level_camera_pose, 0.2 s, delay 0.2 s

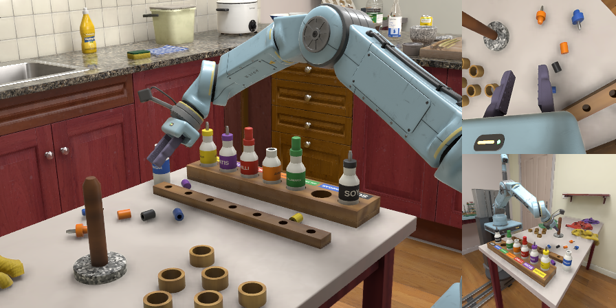R -163 370 1130, -63 68 -36, -38 14 91, 37. Camera 506, -1 31 95, 100 3 0
R459592532437568464462514591037

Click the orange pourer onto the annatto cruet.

R438598525448583479475509596037
